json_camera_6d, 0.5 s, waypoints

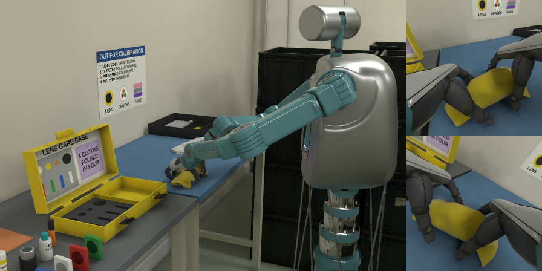R -43 145 1860, -12 99 0, -92 -11 38, 95, tips 15 -8 124, 21 101 126, 4 103 125. L -68 160 1802, 23 66 72, 92 11 -38, 95, tips 15 9 124, 21 -99 126, 4 -103 125. Base. Camera 1462, 1 -97 -26
{"right": {"position": [-0.043, 0.145, 1.860], "rotation": [-0.379, -0.041, -0.924, -0.918, -0.108, 0.382], "gripper": 0.095, "thumb": [0.015, -0.008, 0.124], "index": [0.021, 0.101, 0.126], "middle": [0.004, 0.103, 0.125]}, "left": {"position": [-0.068, 0.160, 1.802], "rotation": [0.329, -0.748, 0.577, 0.917, 0.107, -0.385], "gripper": 0.095, "thumb": [0.015, 0.009, 0.124], "index": [0.021, -0.099, 0.126], "middle": [0.004, -0.103, 0.125]}, "base": [0.000, 0.000, 0.000]}

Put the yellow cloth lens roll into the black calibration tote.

{"right": {"position": [-0.043, 0.145, 1.861], "rotation": [-0.379, -0.042, -0.924, -0.918, -0.108, 0.382], "gripper": 0.090, "thumb": [0.015, -0.005, 0.125], "index": [0.021, 0.101, 0.126], "middle": [0.004, 0.099, 0.125]}, "left": {"position": [-0.068, 0.160, 1.802], "rotation": [0.329, -0.748, 0.577, 0.917, 0.107, -0.384], "gripper": 0.088, "thumb": [0.015, 0.004, 0.125], "index": [0.021, -0.099, 0.125], "middle": [0.004, -0.098, 0.125]}, "base": [0.000, 0.000, 0.000]}
